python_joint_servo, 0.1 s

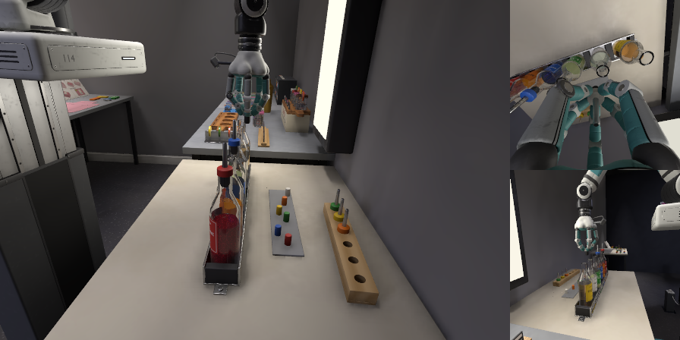R joints -27 26 120 0 34 -1, 465 202 263, 0 0 -100, 88 47 0, 21, tips 0 -19 146, 20 -7 146, 11 15 147, -10 14 146, -16 -6 146. Torso joints 861. Base. Camera 625 -525 401, -17 91 -39, 98 20 4
arm.servo_j([-0.463, 0.456, 2.089, -0.006, 0.592, -0.021])
arm.gripper.move(0.021)
arm.move_thumb(0.000, -0.019, 0.146)
arm.move_index(0.020, -0.007, 0.146)
arm.move_middle(0.011, 0.015, 0.147)
arm.move_ring(-0.010, 0.014, 0.146)
arm.move_little(-0.016, -0.006, 0.146)
torso.move(0.861)
base.move(0.000, 0.000, 0.000)

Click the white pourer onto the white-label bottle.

arm.servo_j([-0.516, 0.432, 2.122, 0.005, 0.588, 0.023])
arm.gripper.move(0.006)
arm.move_thumb(0.000, -0.006, 0.139)
arm.move_index(0.000, 0.000, 0.135)
arm.move_middle(0.001, -0.003, 0.135)
arm.move_ring(0.001, -0.001, 0.136)
arm.move_little(0.004, -0.001, 0.135)
